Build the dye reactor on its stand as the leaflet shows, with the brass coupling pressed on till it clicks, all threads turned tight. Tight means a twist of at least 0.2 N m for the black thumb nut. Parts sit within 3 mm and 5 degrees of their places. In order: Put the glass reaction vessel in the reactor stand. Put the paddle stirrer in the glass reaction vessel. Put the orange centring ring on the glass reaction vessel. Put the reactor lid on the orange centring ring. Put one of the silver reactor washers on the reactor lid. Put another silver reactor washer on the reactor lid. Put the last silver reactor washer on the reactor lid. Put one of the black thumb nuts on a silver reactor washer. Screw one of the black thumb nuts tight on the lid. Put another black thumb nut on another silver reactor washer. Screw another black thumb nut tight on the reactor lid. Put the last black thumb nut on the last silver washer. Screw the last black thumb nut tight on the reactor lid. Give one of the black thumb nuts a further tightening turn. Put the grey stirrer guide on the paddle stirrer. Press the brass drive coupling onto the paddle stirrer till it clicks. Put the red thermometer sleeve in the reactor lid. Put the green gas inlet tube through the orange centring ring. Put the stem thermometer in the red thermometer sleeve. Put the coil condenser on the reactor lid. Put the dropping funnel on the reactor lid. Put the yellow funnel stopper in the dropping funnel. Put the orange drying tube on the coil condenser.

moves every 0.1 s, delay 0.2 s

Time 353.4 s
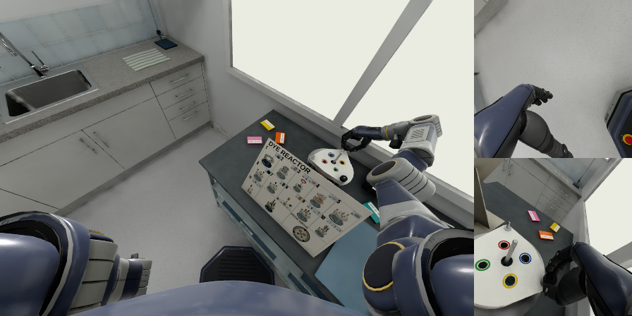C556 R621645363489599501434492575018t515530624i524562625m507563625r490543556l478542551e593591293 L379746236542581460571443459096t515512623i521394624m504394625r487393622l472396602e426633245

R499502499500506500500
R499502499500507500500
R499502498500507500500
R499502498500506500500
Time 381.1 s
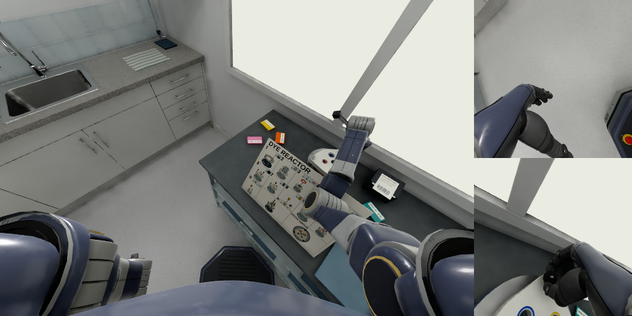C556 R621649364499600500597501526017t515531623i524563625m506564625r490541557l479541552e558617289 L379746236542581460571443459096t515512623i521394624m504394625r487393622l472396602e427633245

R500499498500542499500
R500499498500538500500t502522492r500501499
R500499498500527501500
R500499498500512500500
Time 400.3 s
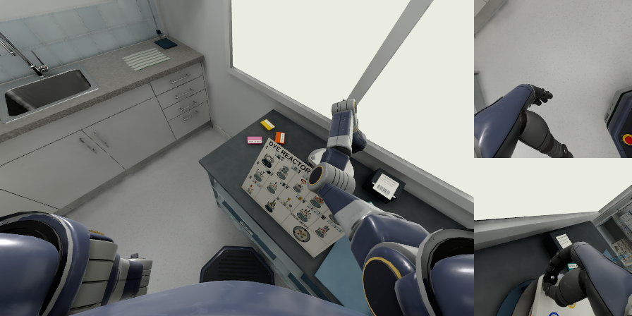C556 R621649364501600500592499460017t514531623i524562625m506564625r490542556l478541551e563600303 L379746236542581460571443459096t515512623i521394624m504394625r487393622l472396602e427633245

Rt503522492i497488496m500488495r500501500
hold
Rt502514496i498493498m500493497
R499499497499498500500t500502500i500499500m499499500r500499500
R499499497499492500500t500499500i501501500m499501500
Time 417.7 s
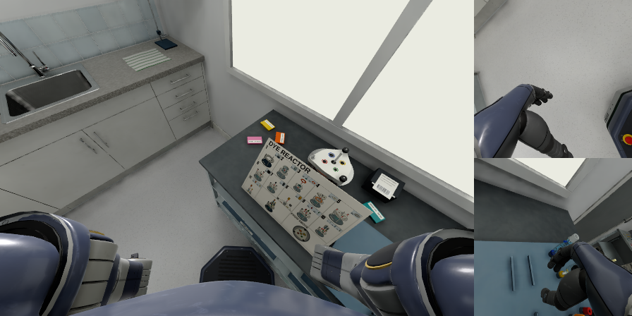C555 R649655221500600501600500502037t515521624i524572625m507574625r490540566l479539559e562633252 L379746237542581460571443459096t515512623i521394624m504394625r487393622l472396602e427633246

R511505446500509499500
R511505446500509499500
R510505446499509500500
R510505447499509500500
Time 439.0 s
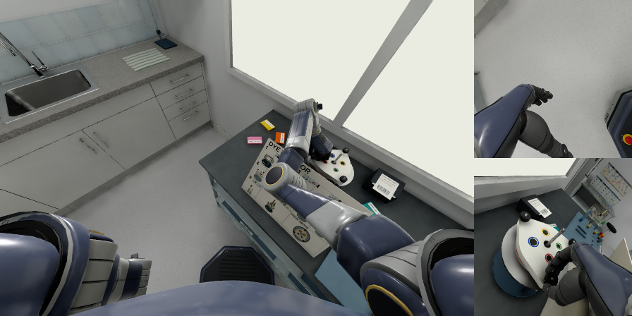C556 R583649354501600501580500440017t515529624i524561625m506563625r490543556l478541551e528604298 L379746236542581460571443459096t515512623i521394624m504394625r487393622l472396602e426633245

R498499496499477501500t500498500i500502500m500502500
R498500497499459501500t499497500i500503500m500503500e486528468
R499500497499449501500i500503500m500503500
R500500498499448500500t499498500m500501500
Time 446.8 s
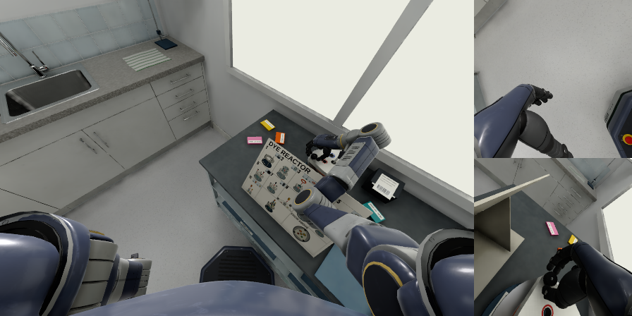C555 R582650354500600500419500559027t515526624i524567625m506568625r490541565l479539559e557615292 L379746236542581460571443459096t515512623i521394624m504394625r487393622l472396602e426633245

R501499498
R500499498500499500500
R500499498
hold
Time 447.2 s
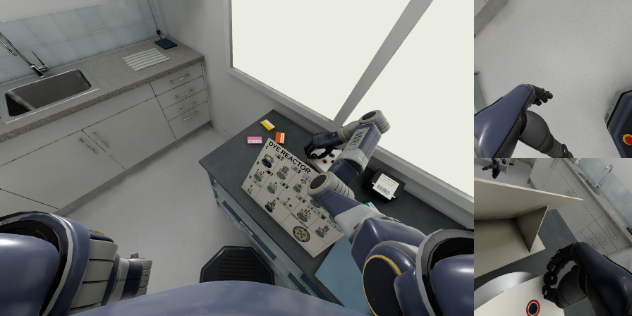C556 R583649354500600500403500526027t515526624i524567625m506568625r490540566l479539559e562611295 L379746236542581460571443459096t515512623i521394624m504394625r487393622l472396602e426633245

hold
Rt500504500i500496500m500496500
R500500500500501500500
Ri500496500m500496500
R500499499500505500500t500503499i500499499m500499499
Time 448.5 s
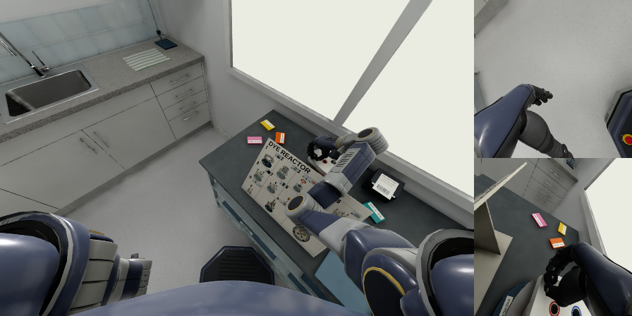C555 R583649354500600500472500596017t513531623i524563625m505563624r490540561l479540555e541625278 L379746236542581460571443459096t515512623i521394624m504394625r487393622l472396602e426633245

R500499499500551499500r500501497l500501498e477503483
R500500500500551500500
R500499500500552500500
R500499500500552499500t505525491r500501499l500501499
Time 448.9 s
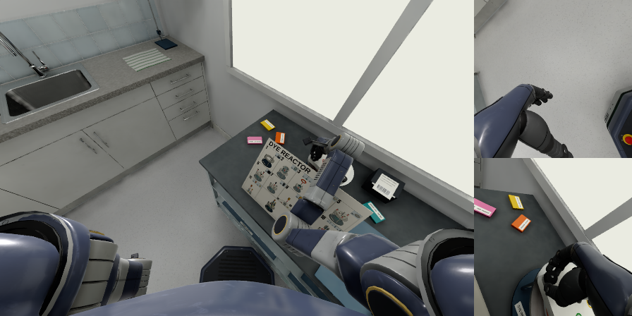C555 R583650354499600500555500583017t514531623i524563625m505563624r490541558l479541552e532627271 L379746237542581460571443459096t515512623i521394624m504394625r487393622l472396602e426633245

R500500500499552499500
R501500499499552500500
R501500499500552500500i497486495r499501499l500500499
R501500499500551500500
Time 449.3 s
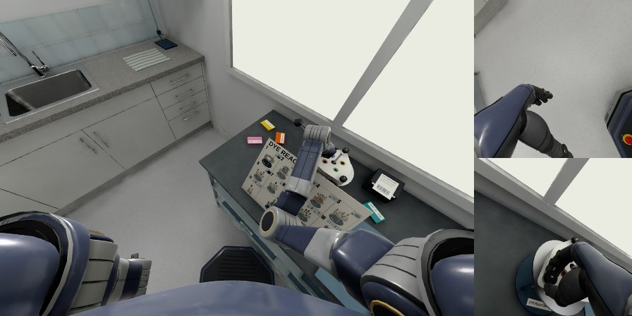C555 R583650354500600500596500530017t514531624i524563625m505563624r490542557l478542552e524620280 L379746237542581460571443459096t515512623i521394624m504394625r487393622l472396602e427633245

R501499499499551500500
R501499499499548500500
R501499499500530500500
hold
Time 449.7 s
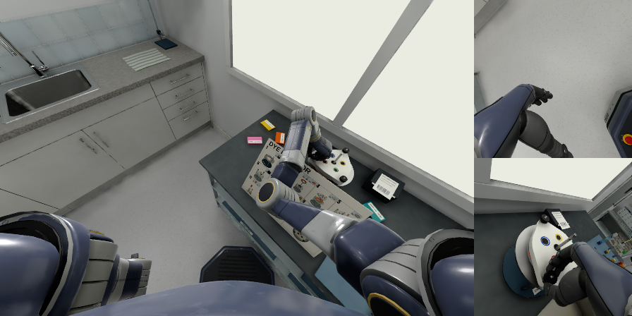C556 R583650354500600500589500455017t515531624i523563625m505563624r490542556l478542551e527605297 L379746236542581460571443459096t515512623i521394624m504394625r487393622l472396602e426633245

hold
hold
Rt503520493i499489497m501492497
R501499498500495500500t501507498i500496499m500497499
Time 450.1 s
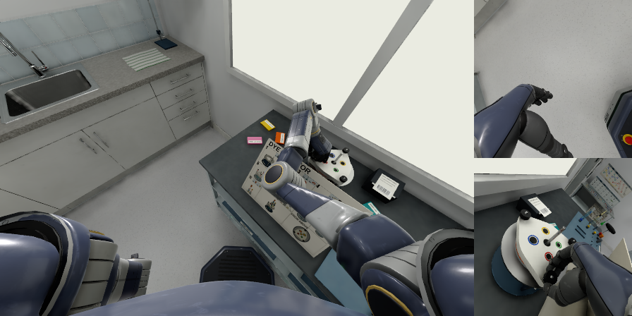C556 R583650354500600500580500440017t515531624i523563625m505562624r490542556l478542551e528604299 L379746236542581460571443459096t515512623i521394624m504394625r487393622l472396602e426633245

R501499498500477500500t500499500i500501500m500501500e488515483
R500500499500458501500t500498500i499502500m499502500
R500500498500450501500t500498500i499503500m500503500
R501500499501449500500
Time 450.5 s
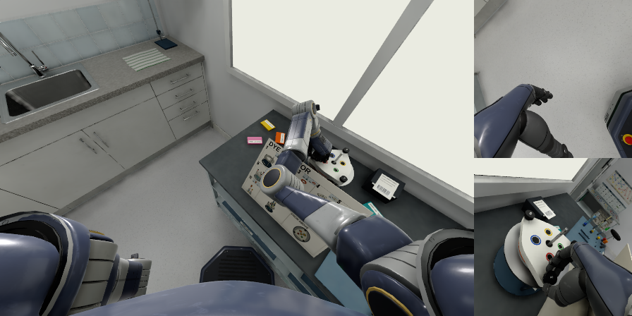C556 R583650354500600500592500461020t515529624i524565625m505564625r490542556l478542551e524610291 L379746236542581460571443459096t515512623i521394624m504394625r487393622l472396602e426633245

R501500500501448500500
R501500499500448500500t500498500
R501500498500449500500r500499501l500499501
R501500498500449500500r500499502
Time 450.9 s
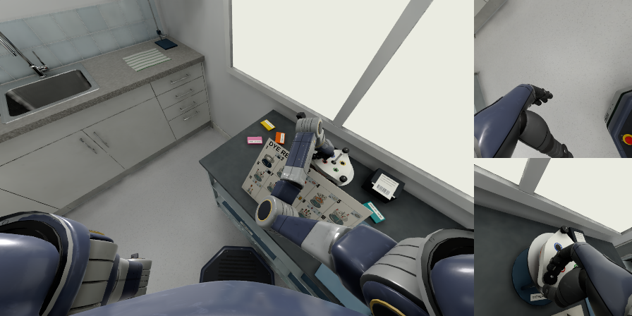C555 R583650355499600500593501537024t515527624i523567625m505566625r490542556l478542551e526623276 L379746237542581460571443459096t515512623i521394624m504394625r487393622l472396602e427633245

R501500499501449500500l500500501
R501500499501449501500l501500501e519503505
R502500499500448501500r500500502l501499502
R501500499500448501500m500501500l501498503
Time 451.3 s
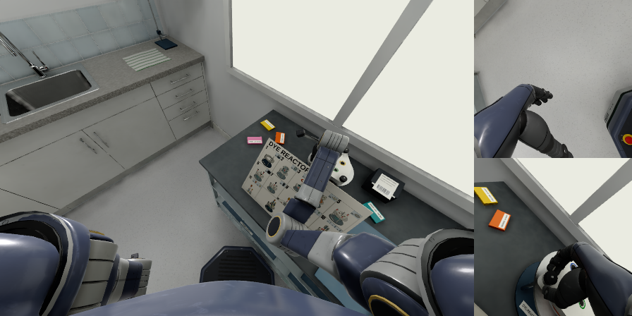C555 R582649354501600500541500591025t515526624i523567625m505566625r490541558l478541552e534627272 L379746237542581460571443459096t515512623i521394624m504394625r487393622l472396602e427633245

R501500499500449501500m501501500r500500502l501498503
R501500499500449501500i501501500r500500502l501498503
R501500499500448501500r500500502l500500502e531479533
R501499499500448501500r500500502l500500502
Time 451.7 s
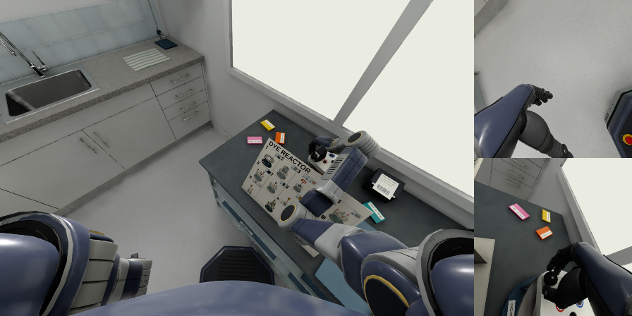C555 R583649354501600500466501594026t515526624i523567625m506567625r490541560l479539555e546623283 L379746237542581460571443459096t515512623i521394624m504394625r487393622l472396602e427633245

R501499499500448501500r500500502
R502499498500452500500r500500502l501500502
R501499498500471500500r500500502
R501499498500490500500r500500502
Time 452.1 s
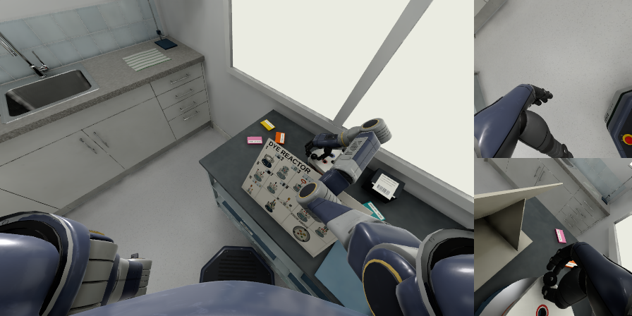C556 R583650354500600500409500542027t515526624i524568625m506567625r490541563l478538557e560612294 L379746236542581460571443459096t515512623i521394624m504394625r487393622l472396602e426633245

Rl500500501
hold
Rt500503500i500496500m500497500r500499501
R500500500500501501500t500504500i500495500l500501501
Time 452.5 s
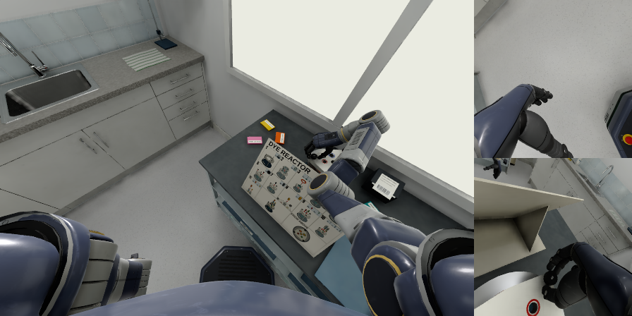C556 R583649354500600500403500526027t515526624i524568625m506567625r490541565l479538559e562611295 L379746236542581460571443459096t515512623i521394624m504394625r487393622l472396602e426633245

Rm500496500
R500499499500502500500t500499500i500499500m500499500
R500499499500505499500t500509498i499496499m500497499r500500499l500500499
R500500499500522500500t502520494i498491497m500492497r500500497l501500497
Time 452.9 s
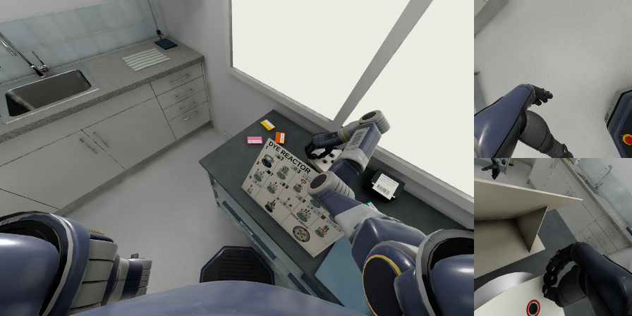C556 R583649354499600500404500527022t515528624i524564625m506565625r490540566l478539560e562611295 L379746236542581460571443459096t515512623i521394624m504394625r487393622l472396602e426633245

R500500499501541500500t503527490i498487496m499488495e471521483
R499500499501550500500r500500497l501501497
R499499499500552500500t503526490i498486495m499488495r500500497l501500497
R499499499500551500500
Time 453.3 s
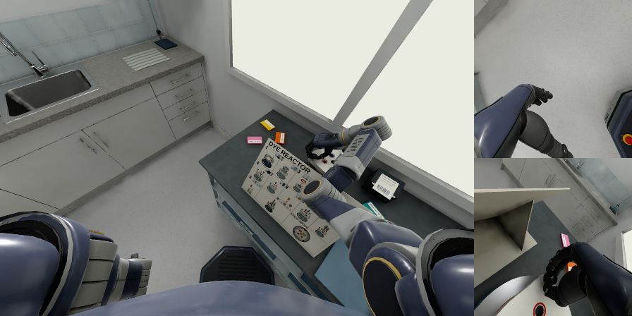C555 R583649354500600500423500564017t515531623i524563625m506563624r490540563l479539557e551619288 L378746236542581460571443459096t515512623i521394624m504394625r487393622l472396602e426633245

R500500500500551500500r500500497l500500498
R500500500500552500500i497487496r500501497l500500498e472512472
R500499499500552499500
R500499499500551499500t505525490r500501498l500501498
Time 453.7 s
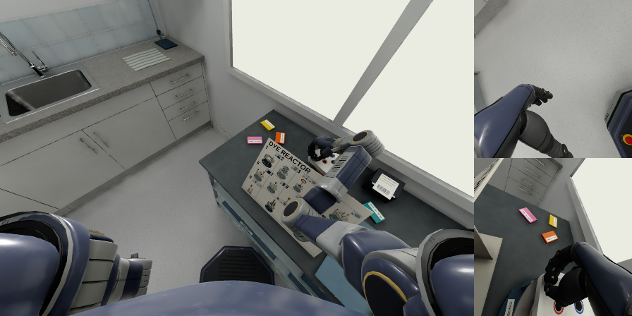C555 R583650354499600500491500600017t513531624i525562625m505563624r490540560l479540554e538626276 L379746237542581460571443459096t515512623i521394624m504394625r487393622l472396602e427633245

R501500499500551500500
R501500499500552500500
R501500499500552500500t505524491r500501499l500501499
R501500499500552500500
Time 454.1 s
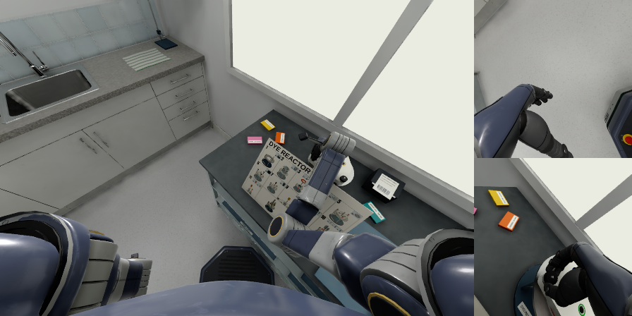C555 R583650354500600500563500578017t514531623i524563625m505563624r490541558l479541552e529626271 L379746237542581460571443459096t515512623i521394624m504394625r487393622l472396602e427633245

R501500499499552500500
R501500499499551500500r499501499
R501500499499551500500
R501500499500552500500t503523492e506462544
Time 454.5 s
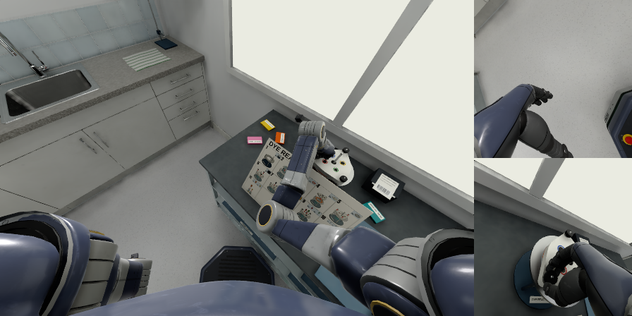C555 R583650354500600500599500511017t515531623i524563625m505563624r490542557l478541551e523616284 L379746236542581460571443459096t515512623i521394624m504394625r487393622l472396602e427633245

R501499499500548500500
R501499498500530500500
R501499498t503522492m501490496
Ri498488495
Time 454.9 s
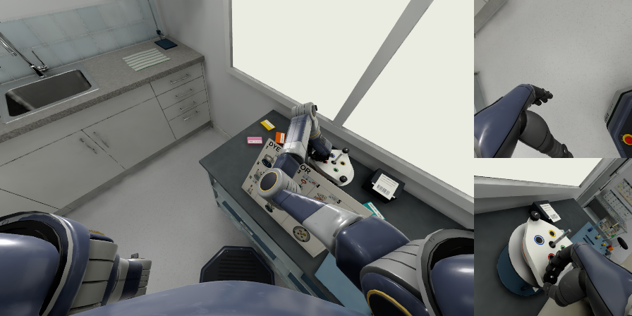C556 R583650354500600500582500443017t515531624i524563625m505563624r490542556l478541551e527603299 L379746236542581460571443459096t515512623i521394624m504394625r487393622l472396602e426633245

Rt503521493i498488496
Rt502516495i498491497m500493497
R500499499500499500500t500506498i499497499m499498499
R500499499500495500500t500499500i500501500m499501500
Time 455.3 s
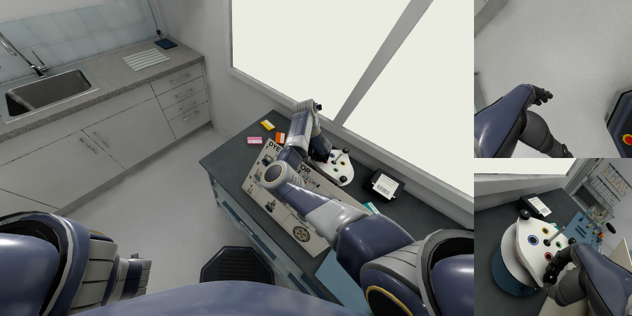C556 R583650354500600500580500440017t515530624i524563625m507563625r490542556l478541551e527603299 L379746236542581460571443459096t515512623i521394624m504394625r487393622l472396602e426633245

R500500499500477500500t500498500i500502500m500502500
R500500498500458501500t500497500i500503500m500503500
R500500498500450500500
R501499499500449500500e495530461
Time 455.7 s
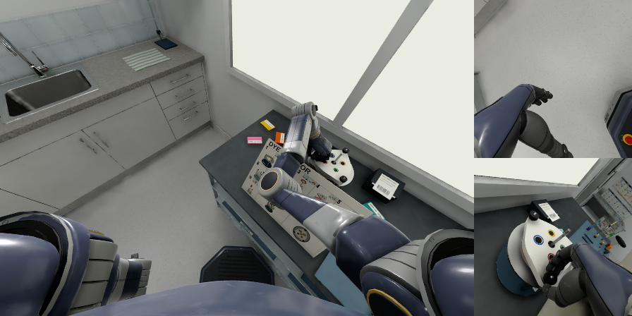C556 R583650354499600500595500470023t515528624i524566625m506566625r490542556l478541551e524610291 L379746236542581460571443459096t515512623i521394624m504394625r487393622l472396602e426633245

R501499499500449500500
R502500499500449500500
R502500499501448500500
R501500499501448500500i500501500r500498502l500499502
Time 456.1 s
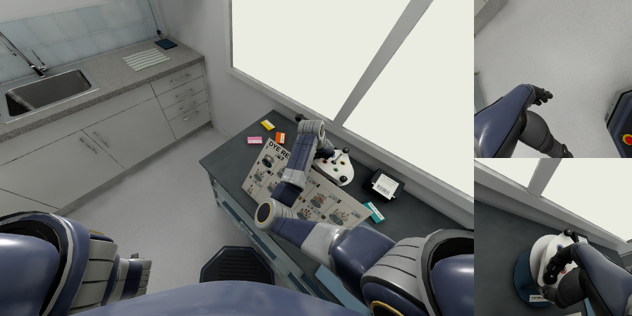C555 R583650354500600499589500545025t515526624i524567625m506567625r490542556l478541551e525622276 L379746237542581460571443459096t515512623i521394624m504394625r487393622l472396602e427633245

R501500498500449500500r500498506l500499503
R501500498500449501500m500501500r500500505
R501500499500448501500r500500503l501498503
R501501499500448501500r500500502l501498503e522492525
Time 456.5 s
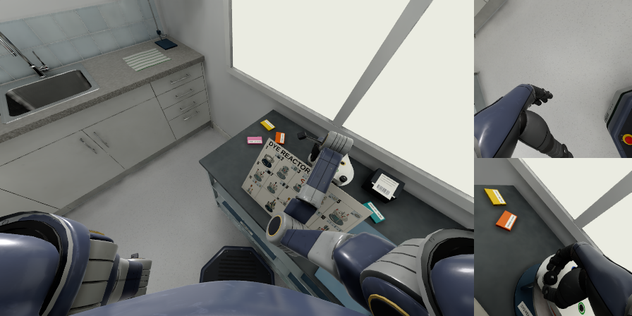C555 R582649354500600500532500595026t515526624i524568625m506567625r490541561l478540554e534627272 L379746237542581460571443459096t515512623i521394624m504394625r487393622l472396602e426633245

R502501499500449501500r500500502l501499503
R501500499500448501500r500500502
R501499499500448501500r500500502l500500502
R501499499500449501500r500500502
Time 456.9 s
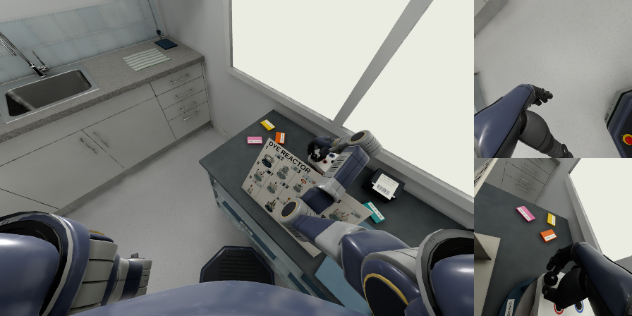C555 R583650354501600500456501590026t515526624i524568625m506568625r490541563l479539557e545622283 L379746237542581460571443459096t515512623i521394624m504394625r487393622l472396602e427633245

R501499499500449501500l500500502
R502499498500452500500t500500501r500499501e531473525
R502499498500470500500
hold
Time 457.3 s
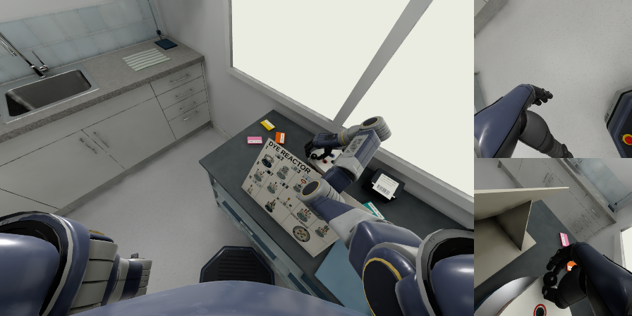C556 R583650354500600500406500535027t515526624i524568625m506568625r490541565l478539559e559612294 L379746236542581460571443459096t515512623i521394624m504394625r487393622l472396602e426633245

hold
hold
hold
Rt500505499i500496500m500497500
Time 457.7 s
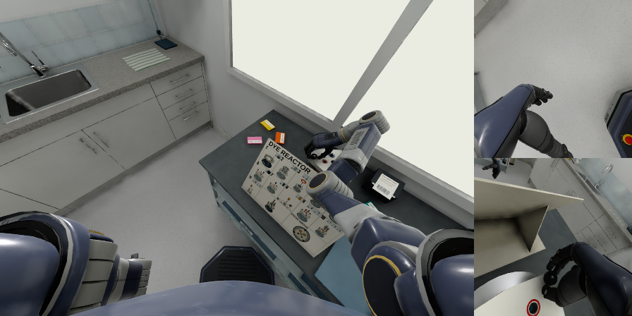C555 R583650354500600500403500526027t515526625i524568625m506568625r490540566l478539560e561611295 L379746236542581460571443459096t515512623i521394624m504394625r487393622l472396602e426633245

Ri500495500m500496500
R500499499500501500500i500495500
R499499499500505500500i499499500m501500500
R499500499500523500500t501512497i499495498m500496498r500501499l501501499
R500500499500541500500t502523492i498490496m500491496r500500497l501500497
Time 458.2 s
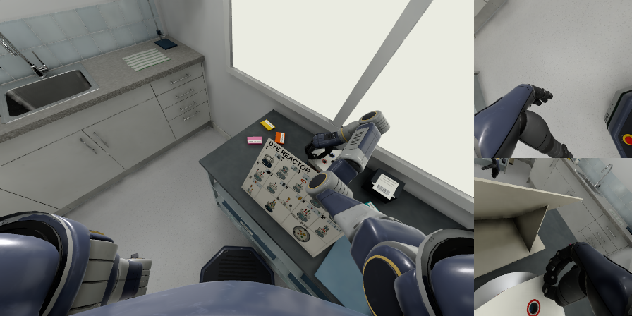C556 R583650354500600500404500528021t515529624i524564626m506565625r490540566l478539560e560611295 L379746236542581460571443459096t515512623i521394624m504394625r487393622l472396602e426633245

R500499499500550500500t504528489i498487495m499489495l501500497
R499499499501551500500r500500497l501500497
R499499499501551500500i498487496m500489496r500500497l501501497e465519472
R499499500500551500500t504526490m500489496
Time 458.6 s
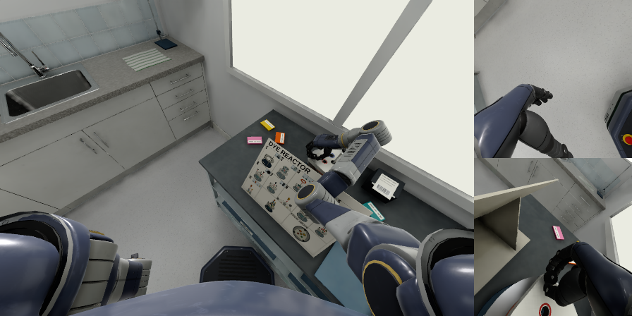C555 R583650354500600499438500578017t515531624i524563625m506564624r490540563l479539557e548621285 L379746236542581460571443459096t515512623i521394624m504394625r487393622l472396602e426633245

R499499500500552500500r500500497l500500498
R499499500500552499500r500501497l500500498
R500499500500551499500
R500499500500551500500e476497494
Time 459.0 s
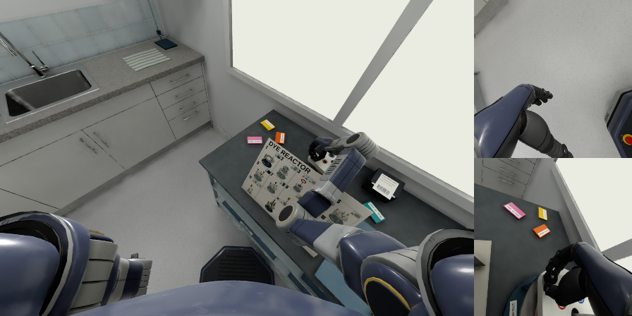C555 R583650354499600500511500599017t515532624i524563625m506564624r490540560l479540554e535627273 L379746237542581460571443459096t515512623i521394624m504394625r487393622l472396602e427633245

R500499500500551499500r500501498l500501498
R500499500499552499500
R500499500499552500500
R501499500500552500500i497486495r500501499l500501499
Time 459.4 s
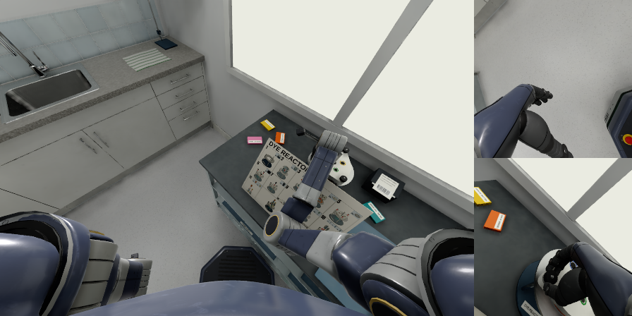C555 R583650354499600500583500556017t515531624i524563625m506564624r490541557l478541551e526624274 L379746237542581460571443459096t515512623i521394624m504394625r487393622l472396602e427633245

R501499500499551499500
R501499499499551499500
R501499499499552500500
R501499499500548500500
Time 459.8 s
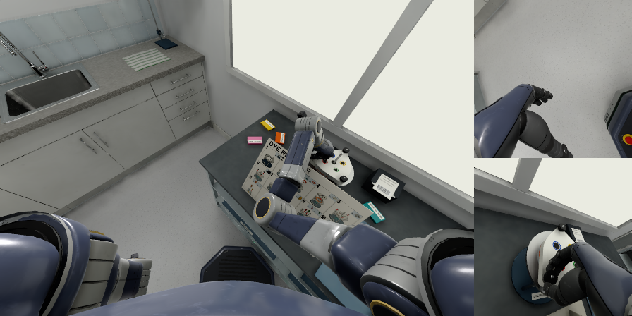C555 R583650354500600500600500492017t515532624i524564625m506564624r490542556l478542551e523612288 L379746236542581460571443459096t515512623i521394624m504394625r487393622l472396602e427633245

R501498499500530500500
hold
hold
R501498498500500500500
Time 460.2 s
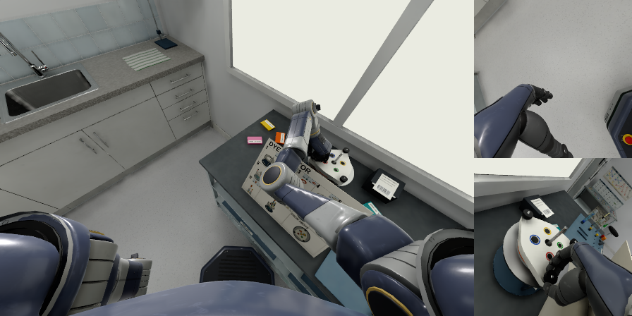C556 R582650354500600500580500440017t515531624i524564625m506564624r490542556l478542551e527603299 L379746236542581460571443459096t515512623i521394624m504394625r487393622l472396602e427633245

hold
Rt502520494i498489497m500492497
R501499498500499500500t501507498i499496499m500497499
R501499498500495500500t500499500i500501500m500501500
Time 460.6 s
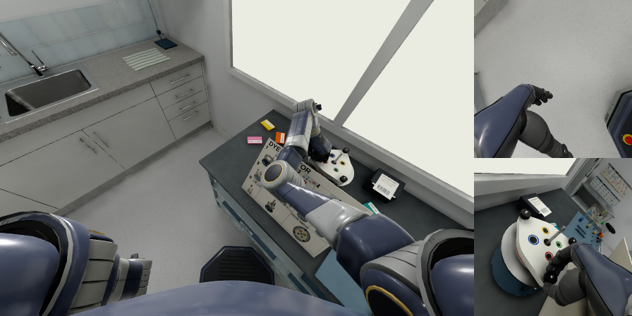C556 R583650354500600500580499440017t515531624i524564625m506564624r490542556l478542551e527603299 L379746236542581460571443459096t515512623i521394624m504394625r487393622l472396602e427633245

R500499498500477501500t500498500i500502500m500502500e487514483
R500500499500458501500t499498500i500503500m500504500
R500500498501450500500
R501499498501449500500
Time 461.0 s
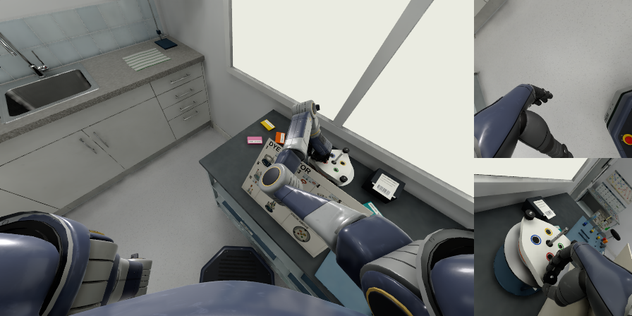C556 R582650354499600500592500461022t516529624i524566625m506565625r490542556l478542551e523609292 L379746236542581460571443459096t515512623i521394624m504394625r487393622l472396602e427633245

R501499499500448500500m500499500
R501500499500448500500t500499500m500499500r500499502l500499501
R501501499500449500500
R502500499500449500500t500499500r500499504l500500503
